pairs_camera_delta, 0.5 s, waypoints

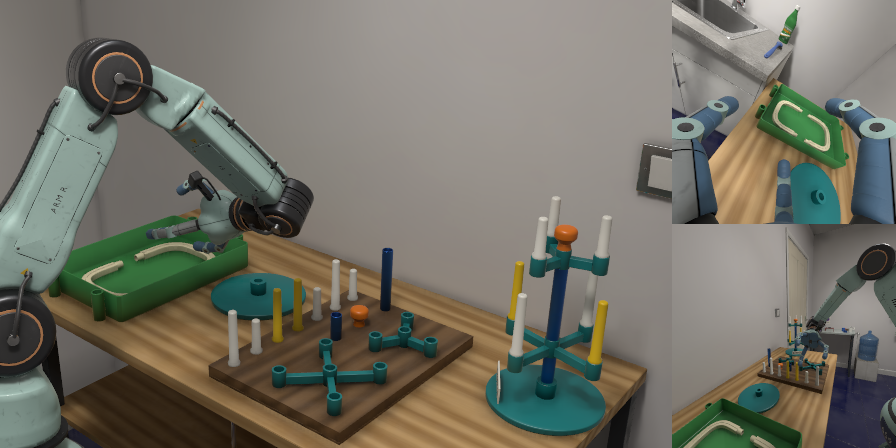R -278 -2 1506, -79 10 60, 56 -29 78, 107, tips 0 -64 147, 52 30 147, -52 30 147. Base. Camera 821, 2 -93 -38

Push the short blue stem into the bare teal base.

position x=+48 y=+29 z=+0 rotation rx=-8.7 ry=-2.3 rz=-19.3 grip=-36 thumb thumb_x=+0 thumb_y=+15 thumb_z=+0 index index_x=-19 index_y=-11 index_z=+0 middle middle_x=+19 middle_y=-11 middle_z=+0 | base forward=+0 left=+0 turn_left=+0.0
